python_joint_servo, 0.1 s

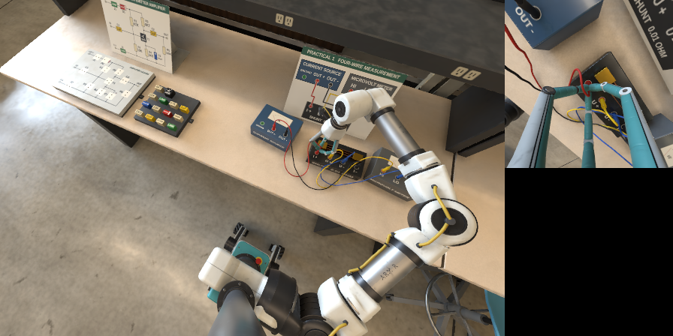R joints 123 23 -110 74 -67 85 -72, 636 -43 83, 3 2 -100, 46 -89 0, 0, tips 0 -4 198, 4 2 199, -9 4 198. Torso joints 234. Base. Camera 160 23 850, 31 18 -93, 48 -88 0
arm.servo_j([2.146, 0.408, -1.920, 1.287, -1.164, 1.492, -1.252])
arm.gripper.move(0.000)
arm.move_thumb(0.000, -0.004, 0.198)
arm.move_index(0.004, 0.002, 0.199)
arm.move_middle(-0.009, 0.004, 0.198)
torso.move(0.234)
base.move(0.000, 0.000, 0.000)

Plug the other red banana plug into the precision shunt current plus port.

arm.servo_j([2.149, 0.412, -1.919, 1.291, -1.163, 1.495, -1.252])
arm.gripper.move(0.023)
arm.move_thumb(0.000, 0.014, 0.191)
arm.move_index(-0.020, -0.012, 0.187)
arm.move_middle(0.015, -0.009, 0.187)
